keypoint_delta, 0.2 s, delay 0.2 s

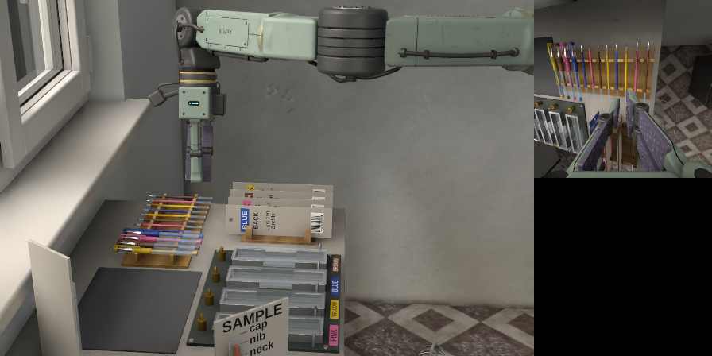R -121 557 1335, -2 96 -27, 9 27 96, 10. Base. Camera 633, 0 39 92, 100 0 0

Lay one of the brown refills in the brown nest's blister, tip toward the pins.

R470534549498492484498496482
